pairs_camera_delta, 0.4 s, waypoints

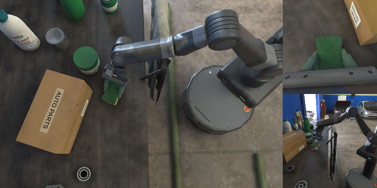R -129 -7 1039, -26 77 58, -92 -38 11, 58. Camera 1027, -1 -25 -97

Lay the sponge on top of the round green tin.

position x=+36 y=+15 z=-4 rotation rx=+0.1 ry=+0.1 rz=-0.1 grip=-1
